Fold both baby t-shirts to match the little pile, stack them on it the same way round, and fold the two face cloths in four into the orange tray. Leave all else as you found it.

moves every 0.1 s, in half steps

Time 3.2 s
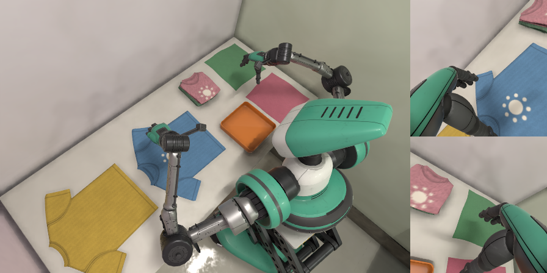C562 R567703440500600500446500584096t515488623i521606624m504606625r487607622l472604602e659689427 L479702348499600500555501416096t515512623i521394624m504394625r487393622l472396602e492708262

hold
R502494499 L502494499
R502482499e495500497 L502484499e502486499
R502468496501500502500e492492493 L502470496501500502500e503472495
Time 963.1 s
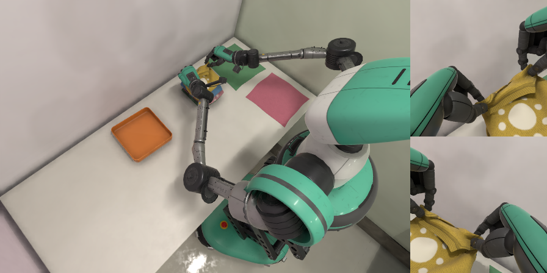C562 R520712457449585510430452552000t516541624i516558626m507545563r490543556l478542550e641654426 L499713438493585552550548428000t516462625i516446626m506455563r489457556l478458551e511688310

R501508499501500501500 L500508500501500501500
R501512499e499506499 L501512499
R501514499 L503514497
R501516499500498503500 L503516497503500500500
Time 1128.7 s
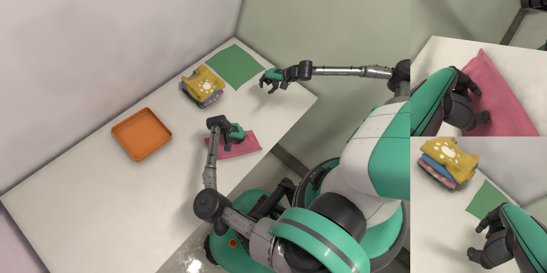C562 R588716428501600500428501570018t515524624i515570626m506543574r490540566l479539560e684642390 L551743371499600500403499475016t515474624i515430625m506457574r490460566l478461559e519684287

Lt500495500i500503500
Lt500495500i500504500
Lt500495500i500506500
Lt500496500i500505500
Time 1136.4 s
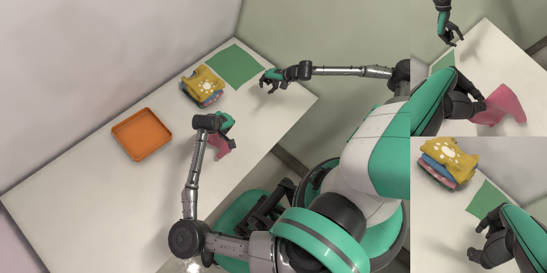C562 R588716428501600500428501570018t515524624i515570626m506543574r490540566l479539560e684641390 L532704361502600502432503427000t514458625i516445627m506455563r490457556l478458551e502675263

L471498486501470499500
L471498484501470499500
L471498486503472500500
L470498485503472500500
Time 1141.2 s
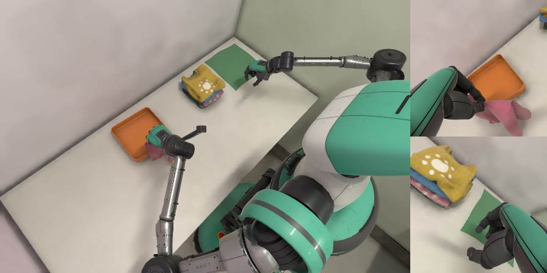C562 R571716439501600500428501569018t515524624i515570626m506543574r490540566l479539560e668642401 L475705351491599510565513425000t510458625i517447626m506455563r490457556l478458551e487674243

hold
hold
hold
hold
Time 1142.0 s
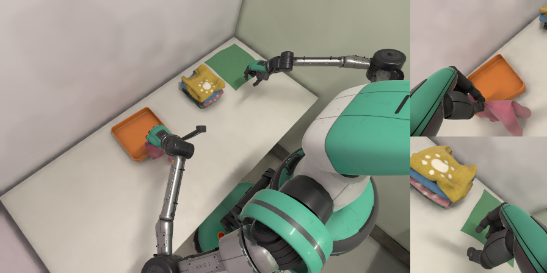C562 R571716438501600500428501569018t515524624i515570626m506543574r490540566l479539560e668642401 L475705351491599510565513425000t510458625i517447626m506455563r490457556l478458551e487674243

L500502500500494500500
L500504500500488500500
L500506500500484500500
L499506501500480500500
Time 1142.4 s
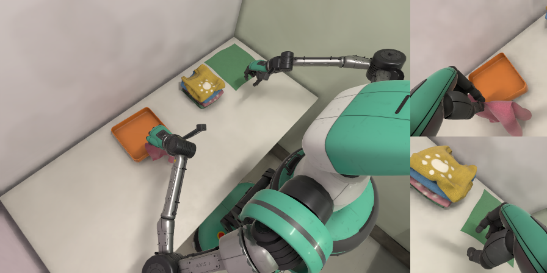C562 R571716438501600500428501569018t515524624i515570626m506543574r490540566l479539560e668642401 L475705351491599510569514429000t510458625i517447626m506455563r490457556l478458551e488675244

L497508500499474501500
L499508501499472501500
L497508503501470501500
L496508504501472501500
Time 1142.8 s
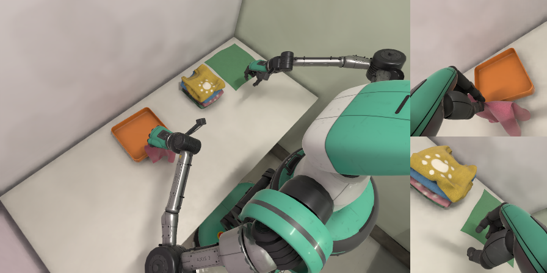C562 R571716438501600500428501569018t515524624i515570626m506543574r490540566l479539560e668642401 L474707351489599508582514444000t510458625i517447626m506455563r490457556l478458551e489679249

L496508504499476501500
L494506506499480501500
L490504510500486503500
L486506514
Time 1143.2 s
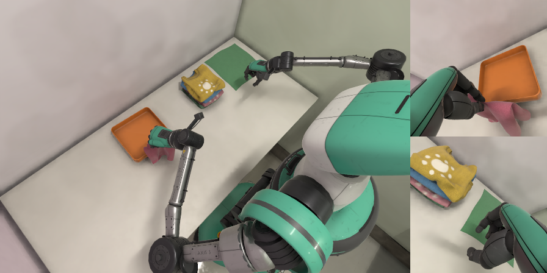C562 R571716439501600500428501569018t515524624i515570626m506543574r490541566l478539560e668642401 L473709352487599507589515456000t510458625i517447626m506455563r490457556l478458551e490682255

L483506520
L479504524501498501500
L476502527
L476504527501498501500
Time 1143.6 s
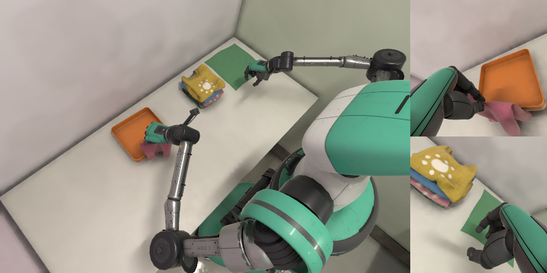C562 R571716438501600500428501569018t515524624i515570626m506543574r490540566l478539560e668642401 L468710357486599507589515458000t510458625i517447626m506455563r490457556l478458551e490683259

L476506527500498503500
L476506527501498504500e498496523
L478506526
L479508522503498503500
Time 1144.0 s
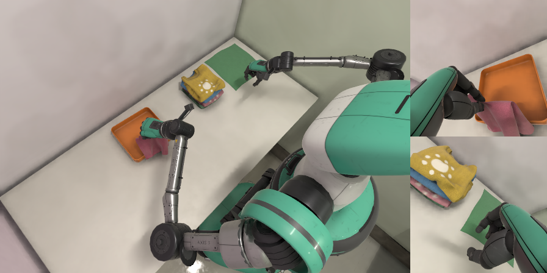C562 R571716439501600500428501569018t515524624i515570626m506543574r490541566l479539560e668642401 L463711362484599507590517459000t510458625i517447626m506455563r490457556l478458551e490682264

L482510522
L483512520501500504500
L482514522
L483516520503500503500
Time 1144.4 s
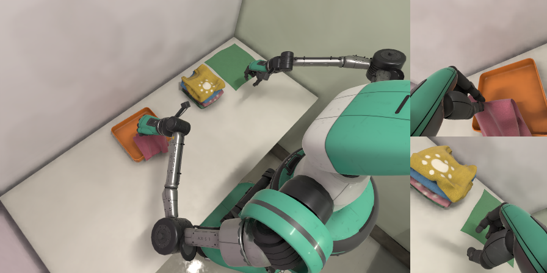C562 R571716438501600500428501569018t515524624i515570626m506543574r490540566l479539560e668642401 L459714366482598507589519459000t510458625i517447626m506455563r490457556l478458551e491683267

L483514520503500503500
L483516520
L483516520501500504500
L485518519
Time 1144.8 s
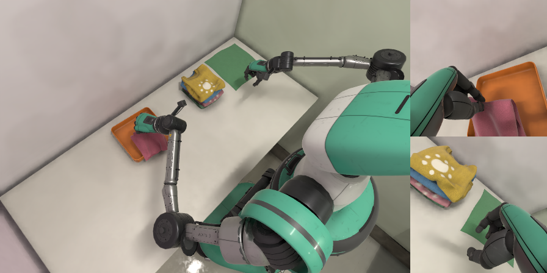C562 R571716438501600500428501569018t515524624i515570626m506543574r490540566l479539560e668642401 L456717371481598508589521459000t510458625i517447626m506455563r490457556l478458551e492684271

L485518519503500503500
L485518519503500503500
L486516517
L488514516
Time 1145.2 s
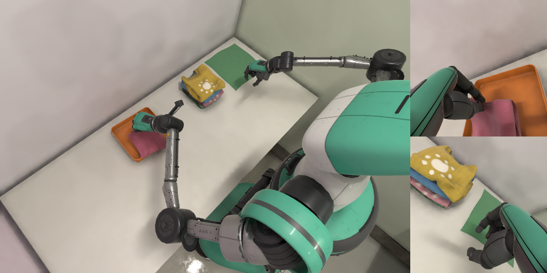C562 R571716438501600500428501569018t515524624i515570626m506543574r490540566l479539560e668642401 L452721374479597509589523460000t510458625i517447626m506455563r490457556l478458551e493684274

L490512513501500501500
L493510507
hold
L499500501501500501500
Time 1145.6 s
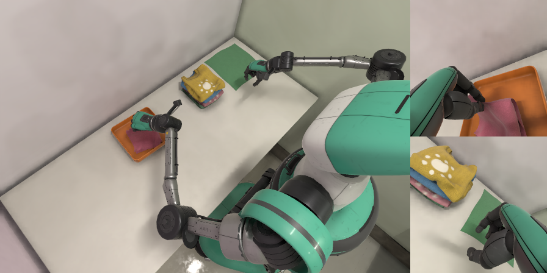C562 R571716439501600500428501569018t515524624i515570626m506543574r490540566l479539560e668642401 L451723376479597510589524460000t510458625i517447626m506455563r490457556l478458551e493684276

hold
hold
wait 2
L499502501500498500500
L496504504
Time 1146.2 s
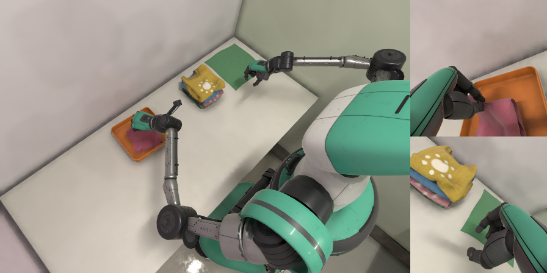C562 R571716438501600500428501569018t515524624i515570626m506543574r490540566l478539560e668642401 L450723376478597510589524460000t510458625i517447626m506455563r490457556l478458551e494684276

L492508509500496500500
L490510510500494500500
L489512511500494500500
L489514511500494500500
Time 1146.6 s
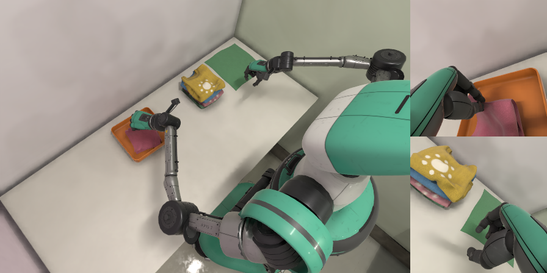C562 R571716439501600500428501569018t515524624i515570626m506543574r490540566l479539560e668642401 L449725378478597509590524463000t510458625i517447626m506455563r490457556l478458551e495684280

L487514510499494501500
L489514511499492501500
L489514511501492501500
L490516510501494501500
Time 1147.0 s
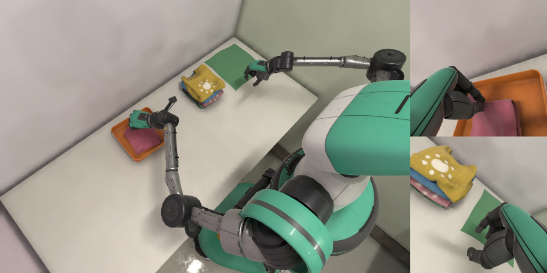C562 R571716438501600500428501569018t515524624i515570626m506543574r490540566l479539560e668642401 L446728381477597508592524468000t510458625i517447626m506455563r490457556l478458551e496684284

L490518510500496500500
L490518510500496500500
L492518509
L492516509500498500500
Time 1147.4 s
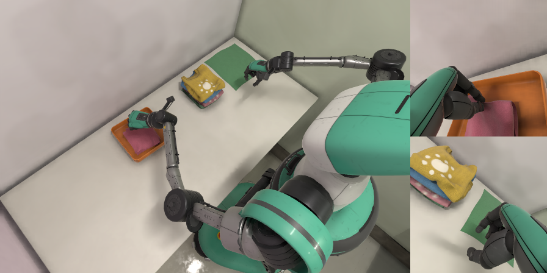C562 R571716439501600500428501569018t515524624i515570626m506543574r490540566l479539560e668642401 L444732383477597507592524470000t510458625i517447626m506455563r490457556l478458551e498684288

L492518509500498500500
L492518509e503492517
L493518507501498501500
L493514504501496501500
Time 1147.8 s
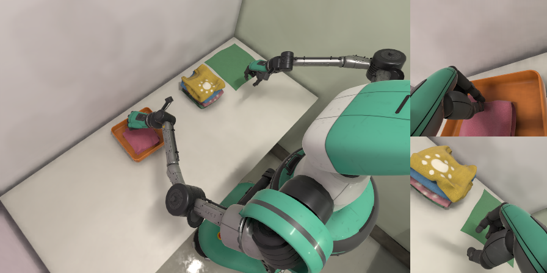C562 R571716439501600500428501569018t515524624i515570626m506543574r490540566l479539560e668642401 L442736384477597507593524471000t510458625i517447626m506455563r490457556l478458551e499683292

L496514504
L499510504
hold
hold
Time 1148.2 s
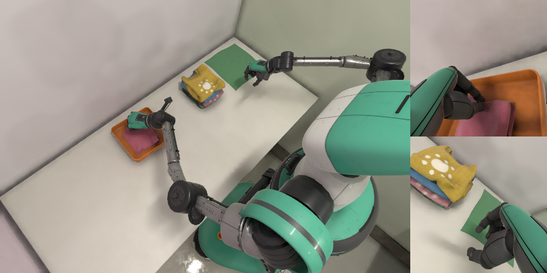C562 R571716439501600500428501569018t515524624i515570626m506543574r490540566l479539560e668642401 L442738385476597507593525472000t510458625i517447626m506455563r490457556l478458551e500683294

L499500499
hold
hold
L499500501
L499502504
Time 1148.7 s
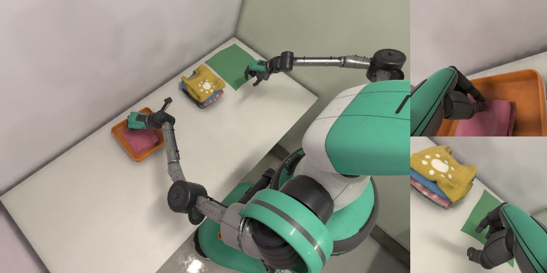C562 R571716438501600500428501569018t515524624i515570626m506543574r490540566l479539560e668642401 L441739385476597507593525472000t510458625i517447626m506455563r490457556l478458551e500683294

L497502506
L499502504
L499502504
L499502504
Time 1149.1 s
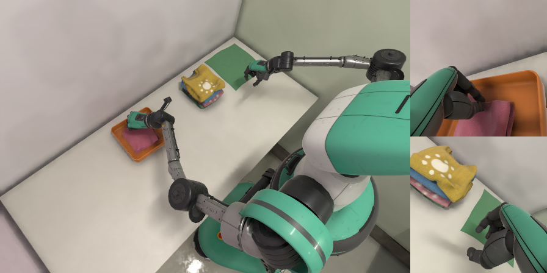C562 R571716439501600500428501569018t515524624i515570626m506543574r490540566l479539560e668642401 L441739386477597507593524472000t510458625i517447626m506455563r490457556l478458551e501682295

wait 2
L499500499
hold
Lt509468484i506531483
Lt508477490i504522489m500500502r500500502l500501501
L500500500499500499500t506496497i500505496m500501507r500501503l501503503
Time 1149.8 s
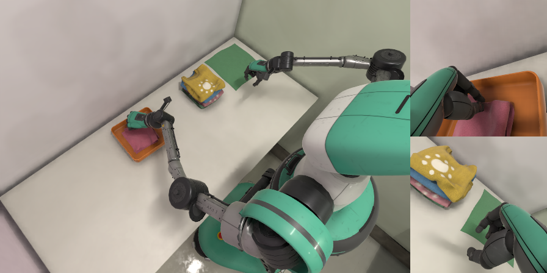C562 R571716438501600500428501569018t515524624i515570626m506543574r490541566l479539560e668642401 L441740386477597507593524472000t509458624i516447626m506455564r490458557l478458552e501682296

Lt506510500i499492500m500500508r500502508l501502505
L500498500t506512500i499490500m500501505r500501505
Lt506512500i498489500m500500502l500500503
Lt501506500i499494500m500500502r500500502
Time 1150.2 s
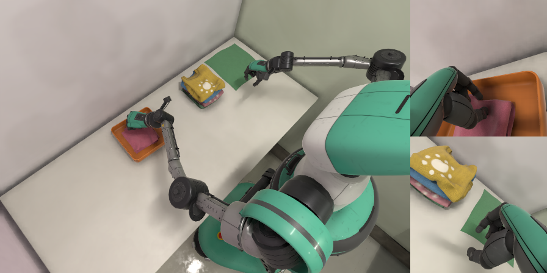C562 R571716439501600500428501569018t515524624i515570626m506543574r490540566l479539560e668642401 L441740386477597506593524472008t516470624i515437625m506456571r490459563l478460556e501682296

Lt500501500i500499500m500500502l500500502
Lt499498500m500500503r500501503l501501503
Lt500494499i501505499m500501501r500500501l501500502
Lt501490498i501509498m500500497r500500498l501500498
Lt501491498i501508498m500500497
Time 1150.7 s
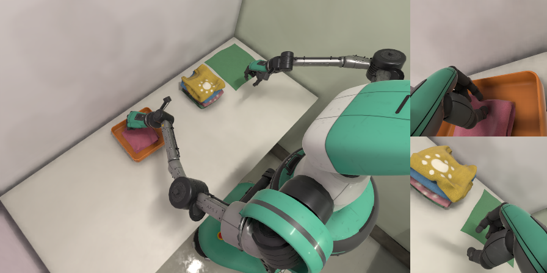C562 R571716439501600500428501569018t515524624i515570626m506543574r490540566l479539560e668642401 L441740386477597506593524472002t516465623i516441624m506457573r490459565l479461558e501682296

Lt499504501i499497501m500500502r500500501l500500501
Lt499507502m500501503l500500502
L500498500m500500502
L500488500m500500501l500500501
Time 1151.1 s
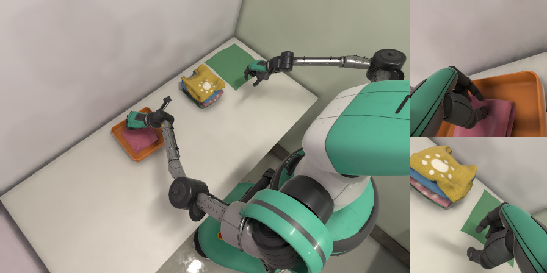C562 R571716438501600500428501569018t515524624i515570626m506543574r490540566l479539560e668642401 L441740386477597506593524472005t515468624i515438625m506457574r490459565l479461559e501682296

L500478500
L501466499
L503458497
L503452494500502500500
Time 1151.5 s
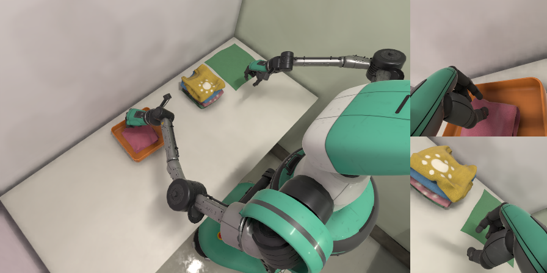C562 R571716439501600500428501569018t515524624i515570626m506543574r490541566l478539560e668642401 L441733386477597506593524472006t515469625i515438625m506457574r490459566l478461559e499681294

L501450490500504497500
L504452482499508496500
L508452472497510497500
L509454462499510499500e471498447
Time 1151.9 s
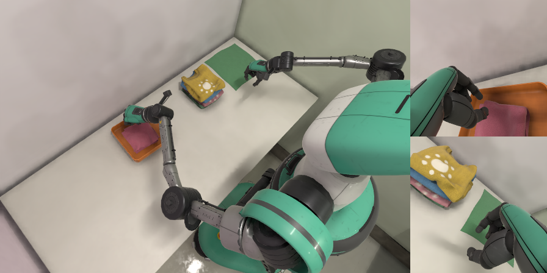C562 R571716439501600500428501569018t515524624i515570626m506543574r490540566l479539560e668642401 L442723383479597507592522468006t515469625i515438625m506457574r490459566l478461559e495681288

L509458456500510497500
L509464453499512496500
L511468455499512496500
L511472455499512496500
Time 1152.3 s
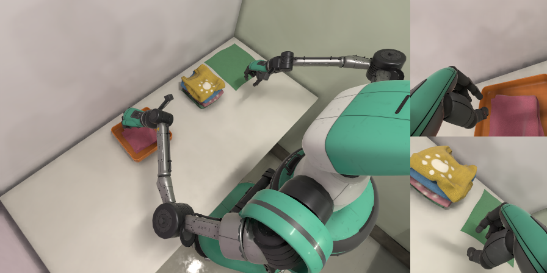C562 R571716438501600500428501569018t515524624i515570626m506543574r490540566l479539560e668642401 L444715374481598508589521461006t515469625i515438625m506457574r490459566l478461559e490681276

L509476453497512494500
L511480452496512493500
L510480449497512494500
L510482446497512494500
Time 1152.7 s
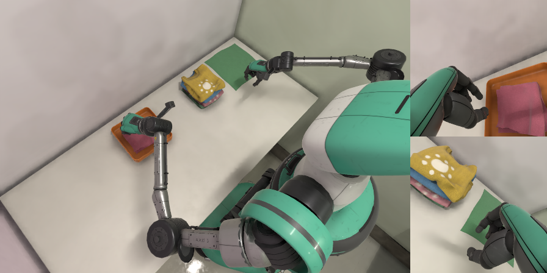C562 R571716439501600500428501569018t515524624i515570626m506543574r490540566l479539560e668642401 L447711364485598508586517453006t515469625i515438625m506457574r490459566l478461559e488679264

L509482445496514496500
L510486446496514493500
L512486445497512494500e491474438
L512490445497512494500
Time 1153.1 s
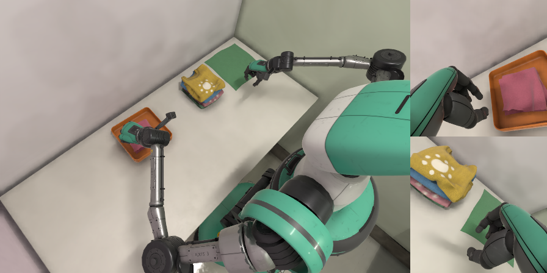C562 R571716439501600500428501569018t515524624i515570626m506543574r490540566l479539560e668642401 L450708353489599507582513445006t515469625i515438625m506457574r490459566l478461559e486676252

L512492445497514494500
L513498446496514493500
L513498446496514493500
L513500446494512494500
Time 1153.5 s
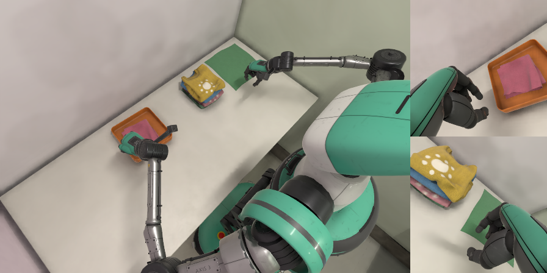C562 R571716438501600500428501569018t515524624i515570626m506543574r490540566l479539560e668642401 L453707342493600506577509436006t515469625i515438625m506457574r490459566l478461559e487670239

L515502447494512494500
L515502447494514494500
L515504447494514492500
L515506450496512493500
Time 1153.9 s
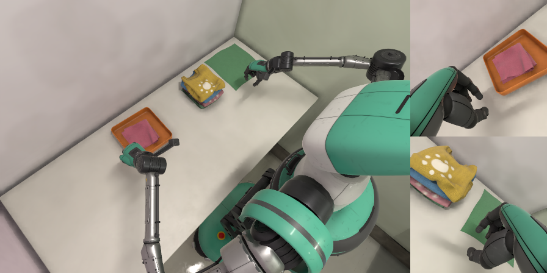C562 R571716438501600500428501569018t515524624i515570626m506543574r490540566l479539560e668642401 L456707331497600502571504429006t515469625i515438625m506457574r490459566l478461559e488662228

L515508456494512494500
L511506466496510496500
L508504474497506497500
L504504484
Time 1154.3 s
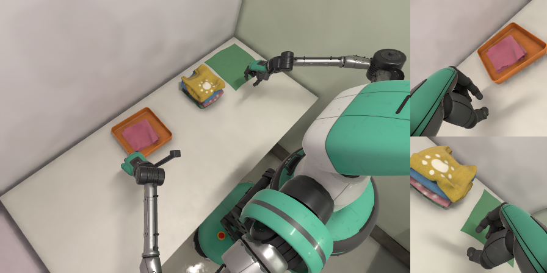C562 R571716438501600500428501569018t515524624i515570626m506543574r490540566l479539560e668642401 L459709324500600500566500425006t515469625i515438625m506457574r490459566l478461559e489654221

hold
hold
hold
R503502508
R506506517499498499500
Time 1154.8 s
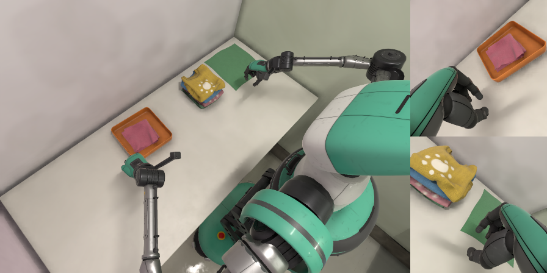C562 R571716439501600500428501569018t515524624i515570626m506543574r490540566l479539560e668642401 L459709323500600500566499425006t515469625i515438625m506457574r490459566l478461559e490654221

R510512527497498497500
R513516532497498497500
R516520538497498497500
R516522541497496497500
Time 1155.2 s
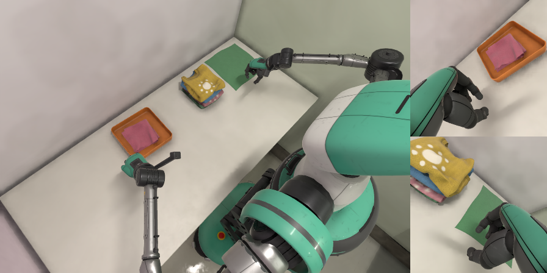C562 R573719445503600498427504568018t515524624i515570626m506543574r490540566l479539560e666642402 L459709323500600500566499425006t515469625i515438625m506457574r490459566l478461559e490654221

R518522542497496497500
R518524542497498497500
R516524541497498497500
R516526541497496497500
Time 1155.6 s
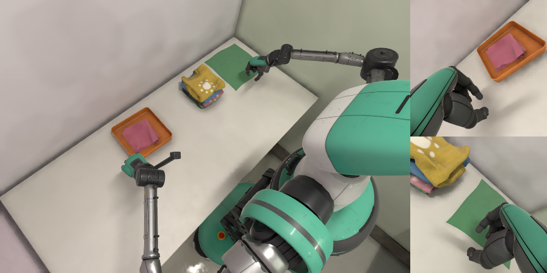C562 R576724454505600495426507566018t515524624i515570626m506543574r490540566l479539560e663643404 L459709323500600500566500425006t515469625i515438625m506457574r490459566l478461559e490654221

R516526541497496497500
R516528541497498494500
R516528544497498494500
R518528545496498496500
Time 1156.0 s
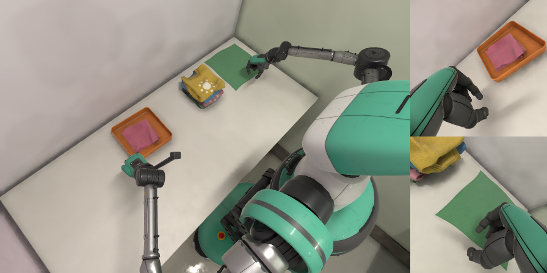C562 R580730462509599493424512564018t515524624i515570626m506543574r490540566l479539560e658645406 L459709323500600500566500425006t515469625i515438625m506457574r490459566l478461559e490654221

R518530542496498496500
R516532538497498494500
R510532527497498494500
R507532515
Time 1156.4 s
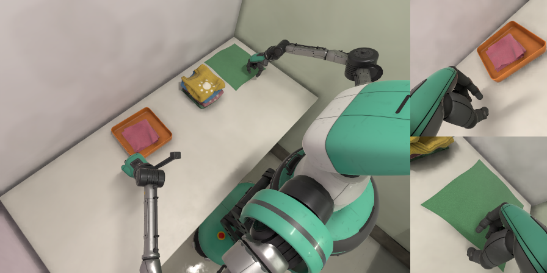C562 R582737470512599489424516563018t515524624i515570626m506543574r490540566l479539560e651649408 L459709323500600500566499425006t515469625i515438625m506457574r490459566l478461559e490654221

R503528506
R501524501
R500514500
hold
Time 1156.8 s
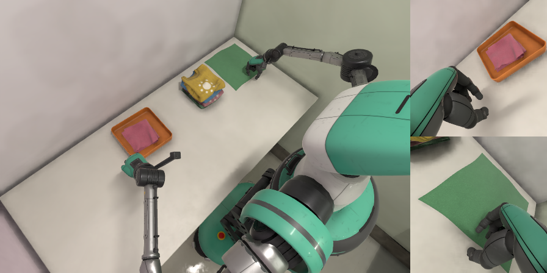C562 R583742471513599489424517562018t515524624i515570626m506543574r490540566l479539560e649651409 L459709323500600500566499425006t515469625i515438625m506457574r490459566l478461559e490654221

hold
hold
R500500500499500499500
R500502500
R500502500
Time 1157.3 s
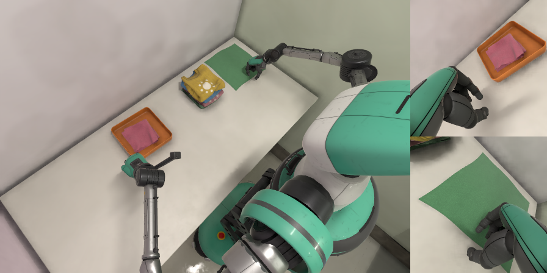C562 R583742471513598489424518562018t515524624i515570626m506543574r490540566l479539560e649651409 L459709323500600500566499425006t515469625i515438625m506457574r490459566l478461559e490654221

R503504500
hold
R501504499
hold
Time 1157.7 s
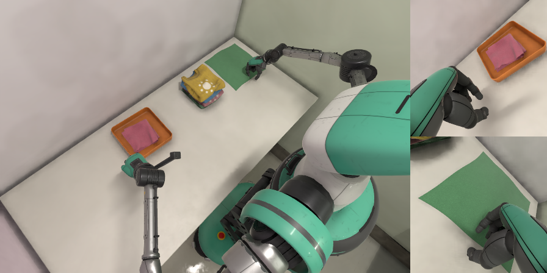C562 R583743470513598489424518562018t515524624i515570626m506543574r490540566l479539560e649651409 L459709323500600500566499425006t515469625i515438625m506457574r490459566l478461559e490654221

R500504500
R500504500
hold
R501502499
hold
